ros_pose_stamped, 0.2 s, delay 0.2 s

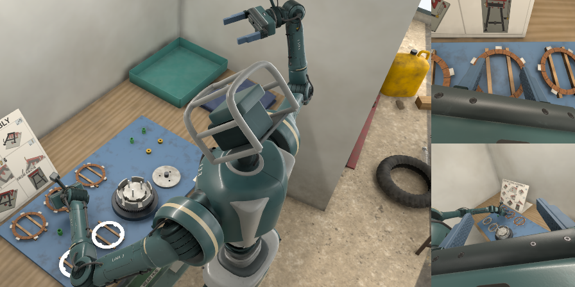R 316 -371 1458, 56 80 -21, 82 -58 -3, 110. L 634 160 896, 72 -20 -67, -27 -96 0, 62. Base. Camera -285 737 2233, 34 -61 -72, -82 -56 9
right_pose: {position: {x: 0.3160, y: -0.3714, z: 1.4579}, orientation: {x: -0.696, y: -0.347, z: -0.552, w: 0.301}}
right_gripper: {position: 0.1100}
left_pose: {position: {x: 0.6336, y: 0.1603, z: 0.8958}, orientation: {x: 0.905, y: -0.124, z: 0.404, w: 0.055}}
left_gripper: {position: 0.0617}
base: {forward: 0.0000, left: 0.0000, turn_left: 0.000}

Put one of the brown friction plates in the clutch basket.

left_pose: {position: {x: 0.6335, y: 0.1615, z: 0.8742}, orientation: {x: 0.905, y: -0.124, z: 0.404, w: 0.055}}
